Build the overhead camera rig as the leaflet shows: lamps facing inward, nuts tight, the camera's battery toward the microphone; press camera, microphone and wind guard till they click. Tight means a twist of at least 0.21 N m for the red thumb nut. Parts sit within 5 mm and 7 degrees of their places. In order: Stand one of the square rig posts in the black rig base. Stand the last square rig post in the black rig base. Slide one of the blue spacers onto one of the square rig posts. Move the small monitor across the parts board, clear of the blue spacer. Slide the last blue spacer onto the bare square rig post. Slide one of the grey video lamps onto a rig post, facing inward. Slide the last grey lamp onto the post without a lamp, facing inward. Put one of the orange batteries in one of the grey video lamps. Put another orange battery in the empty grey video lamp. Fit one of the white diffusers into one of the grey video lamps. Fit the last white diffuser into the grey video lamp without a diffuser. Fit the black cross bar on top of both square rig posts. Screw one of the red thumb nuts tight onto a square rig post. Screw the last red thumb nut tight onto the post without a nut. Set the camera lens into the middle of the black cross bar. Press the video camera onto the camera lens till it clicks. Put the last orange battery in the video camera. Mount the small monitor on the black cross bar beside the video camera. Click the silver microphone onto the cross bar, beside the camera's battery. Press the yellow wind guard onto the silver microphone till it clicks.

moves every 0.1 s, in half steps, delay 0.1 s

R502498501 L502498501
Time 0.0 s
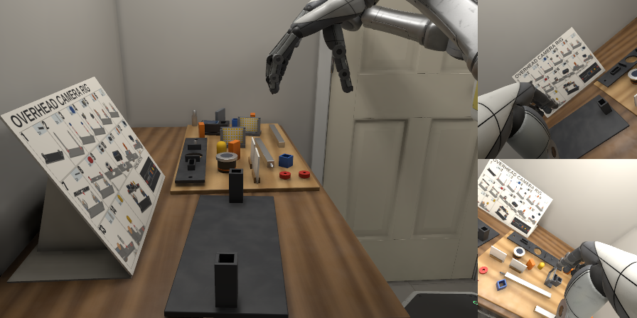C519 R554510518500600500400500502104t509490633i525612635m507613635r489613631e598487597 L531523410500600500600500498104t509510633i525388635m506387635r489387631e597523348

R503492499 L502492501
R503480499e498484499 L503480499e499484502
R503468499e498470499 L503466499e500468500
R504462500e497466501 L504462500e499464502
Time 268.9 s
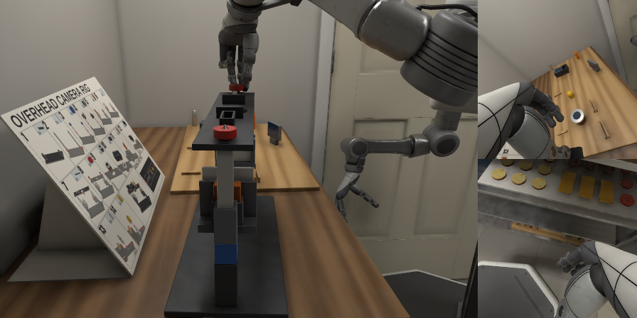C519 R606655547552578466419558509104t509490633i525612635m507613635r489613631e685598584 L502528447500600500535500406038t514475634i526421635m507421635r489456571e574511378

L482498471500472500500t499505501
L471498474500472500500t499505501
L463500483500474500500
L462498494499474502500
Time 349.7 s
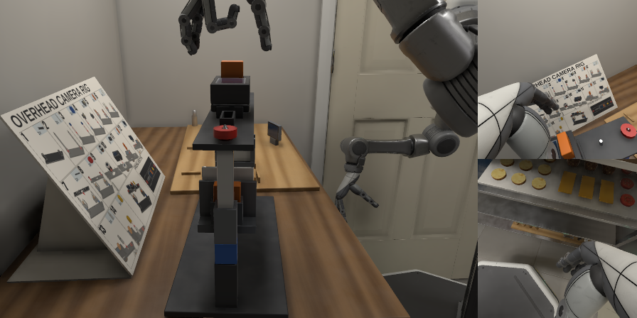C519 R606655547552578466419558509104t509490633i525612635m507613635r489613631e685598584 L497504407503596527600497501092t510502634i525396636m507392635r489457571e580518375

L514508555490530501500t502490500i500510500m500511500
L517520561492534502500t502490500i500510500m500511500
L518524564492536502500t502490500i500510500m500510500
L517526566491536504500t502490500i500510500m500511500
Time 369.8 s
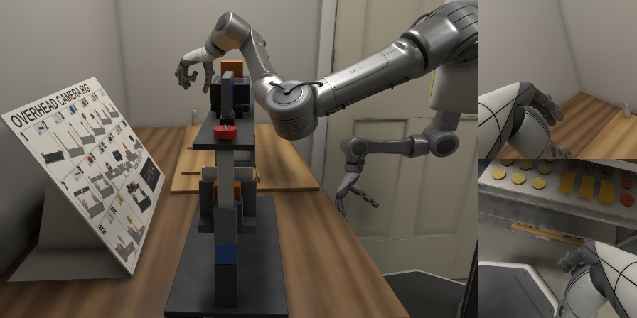C519 R606655547552578466419558509104t509490633i525612635m507613635r489613631e685599584 L465546550493594534596516476045t514480634i526418636m507418636r489456571e530543456

L486532603507488492500
L488534604506488494500
L488534604506490494500
L488534604507490492500
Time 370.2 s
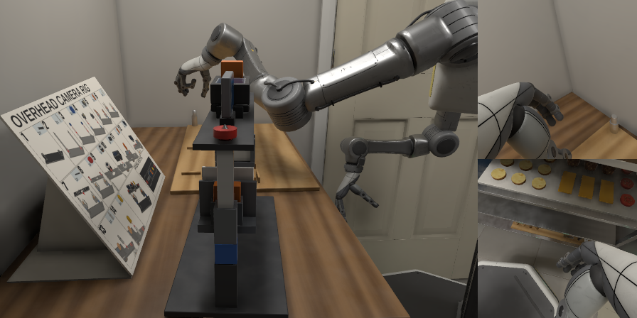C519 R606655548552578466419558509104t509490633i525612635m507613635r489613631e685599584 L461554572497593537598509484045t514480634i526418636m507418636r489456571e531543478

L486534603507488492500
L486534603506488494500
L488534600506488494500
L491534587506488494500
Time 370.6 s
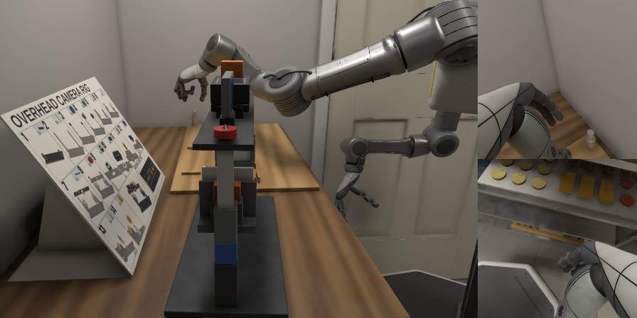C519 R606655548552578466419558509104t509490633i525612635m507613635r489613631e685599584 L457562594501591541600502493045t514480634i526418636m507418636r489456571e535538502

L492532572506490497500
L496530546
L500528523502496501500
L502516508
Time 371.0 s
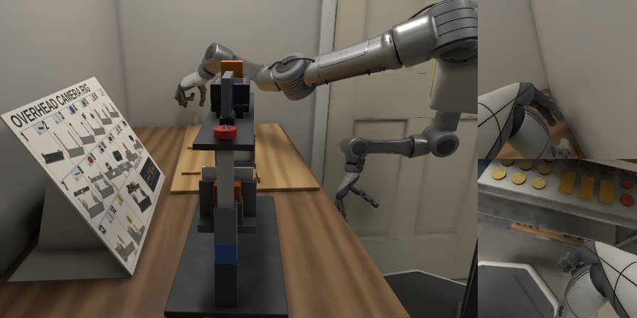C519 R606655548552578466419558509104t509490633i525612635m507613635r489613631e685599584 L456570605502590544600499498045t514480634i526418636m507418636r489456571e541532516

hold
hold
L504498498
hold
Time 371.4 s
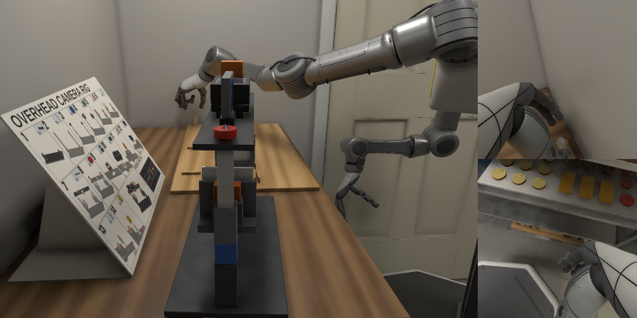C519 R606655548552578466419558509104t509490633i525612635m507613635r489613631e685599584 L456571606501590544600500498045t514480634i526418636m507418636r489456571e541532517

L504498498
L505498496
hold
L504498498
hold
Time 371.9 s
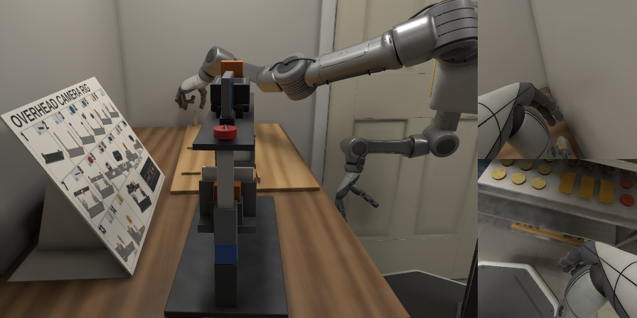C519 R606655548552578466419558509104t509490633i525612635m507613635r489613631e685599584 L456571606501590544600500498045t514480634i526418636m507418636r489456571e541533516

hold
L504514498t501496500i500504500m500504500
L504532498500502500500t501494500i500505500m500505500
L502540497i500505500m500506500
L502536497t501495500i500505500m500506500
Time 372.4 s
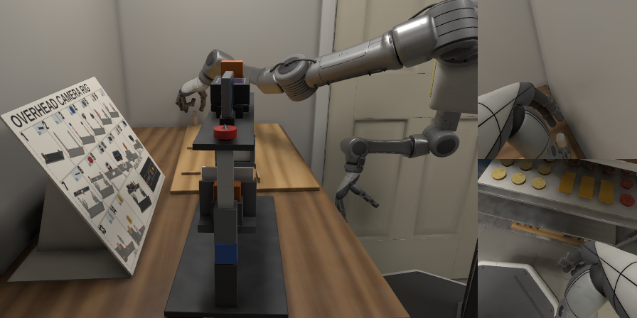C519 R606655548552578466419558509104t509490633i525612635m507613635r489613631e685599584 L456577606502590544600500497035t514475634i526423636m507423636r489456571e542534518

L503528495t501496500i500505500m500506500
L505520496t501496500i500506500m500506500
Lt501496500i500506500m500506500
Lt501496500i500506500m500506500
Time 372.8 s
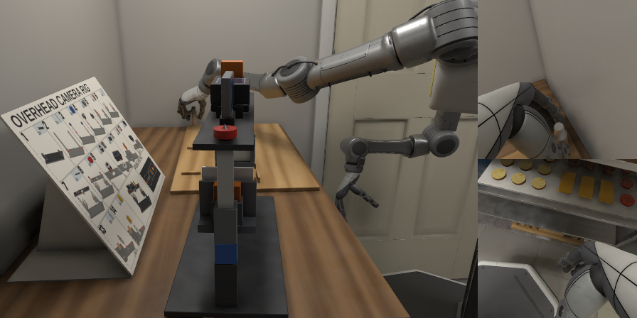C519 R606655548552578466419558509104t509490633i525612635m507613635r489613631e685599584 L456582605501590544600500497025t515471634i526429636m507430636r489456571e544535518

Lt501496500i500506500m500506500
Lt501496500i500506500m500506500
Lt500501500i500506500m500501499
Li500506500
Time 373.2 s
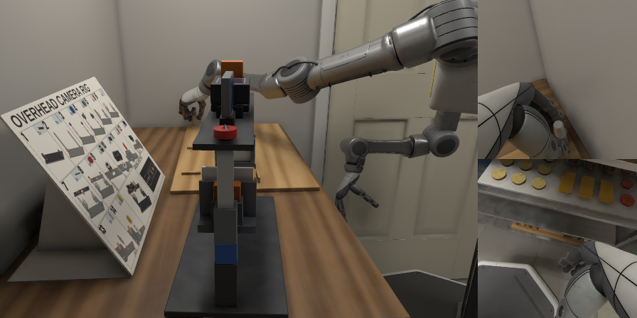C519 R606655548552578466419558509104t509490633i525612635m507613635r489613631e685599584 L456582605501590544600500498017t515469635i526436636m507435637r489456571e544535518

Lt501492498i499503499m499505498
L504498498t502481495i498505497m499509497r500500497
Lt502482495
Lt502482495i499507497m500509497r500500497
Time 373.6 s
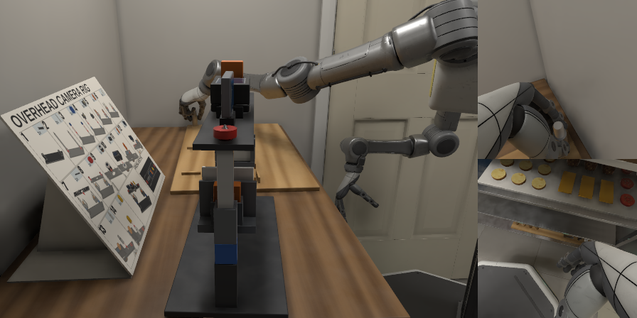C519 R606655548552578466419558509104t509490633i525612635m507613635r489613631e685599584 L456582605501590544600500498015t516468634i525437636m507436635r489456570e544535519

Lt502481495i499509497m500510496r500500497
Lt502482495r500500497
Lt502482494i498508497r500500497
Lt502482494r500499497
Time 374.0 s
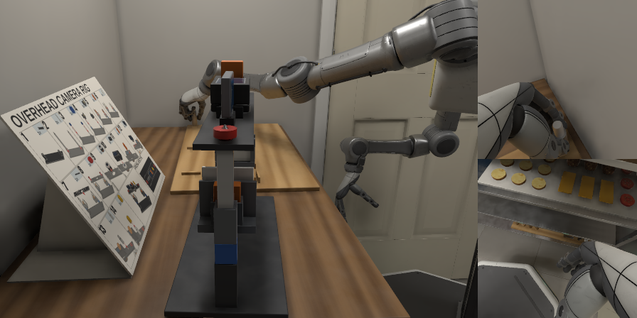C519 R606655548552578466419558509104t509490633i525612635m507613635r489613631e685599584 L456582605501590544600500498014t516467634i526438635m508436636r489456566e544535519

Lt502482494r500499497
Lt502482494r500499497
Lt501482494
Lt501482495r500499498
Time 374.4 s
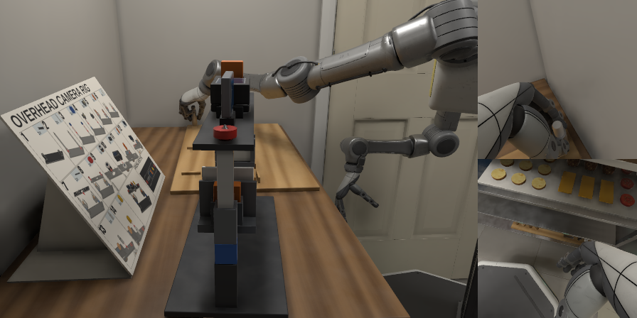C519 R606655548552578466419558509104t509490633i525612635m507613635r489613631e685599584 L456582605501590544600500498014t516467634i525437635m508436636r489455562e544535519

Lt501482495
L504490498t501482495r500498499
L504476498t501482494
L509464489502502501500t501482494e481504473
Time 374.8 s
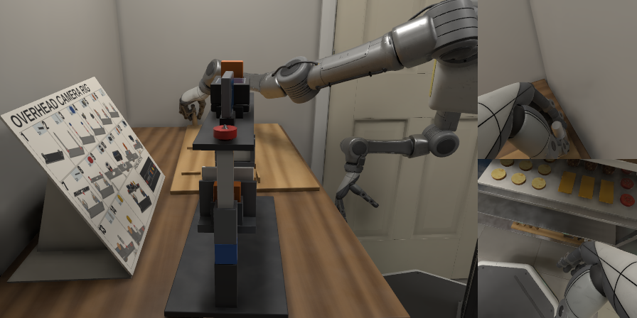C519 R606655548552578466419558509104t509490633i525612635m507613635r489613631e685599584 L456580605501590544600500498014t516467634i525438635m508436636r489453560e543535518

L517454475500506500500t501482494m499511495
L528450452500510500500t501481494
L542448432500514500500t502478493i498509497m498513494
L549452417500518500500t502476492i498510496
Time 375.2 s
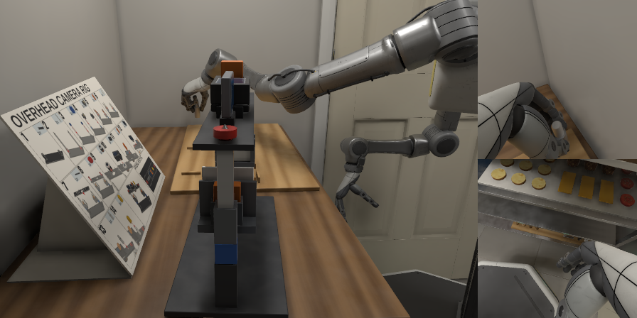C519 R606655548552578466419558509104t509490633i525612635m507613635r489613631e685598584 L462570596503590544600501491014t516467634i525438635m507436636r489453560e537543500

L550454415501518498500t502475492i498511496m499514493e479530397
L551454416499520497500t502475492e481518403
L554454416499520497500t502476492e486512409
L554456416499520497500t502476491
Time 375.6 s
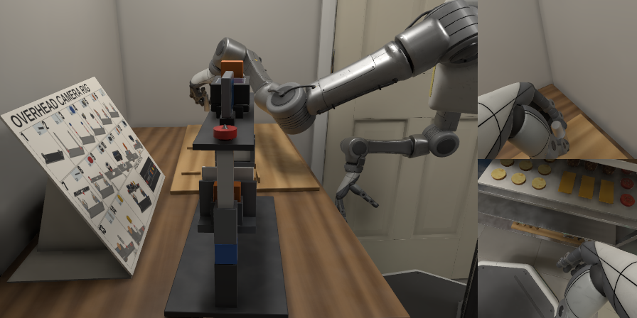C519 R606655548552578466419558509104t509490633i525612635m507613635r489613631e685598584 L475559576509590543597502477013t516467634i525438635m507436635r489453560e534550478

L552456415499520497500t502476491
L551456416499520497500t502476491
L551454416499520497500t501476492
L551454416497520498500t501476492
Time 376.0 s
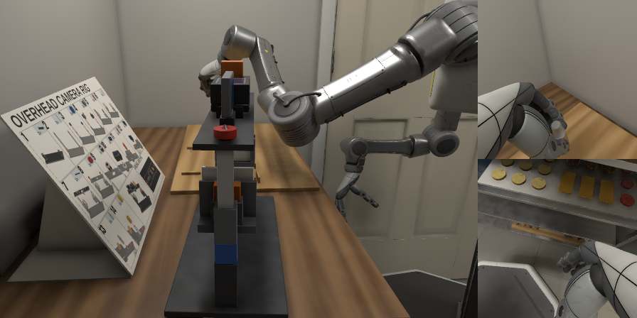C519 R606655548552578466419558509104t509490633i525612635m507613635r489613631e685598584 L485551560514590542594501465013t516467634i525438635m507436635r489453560e534551459

L551454416497520498500t501476492
L554454416499520497500t501476492
L554456416499518497500t501476492
L553456418498518499500t501476492
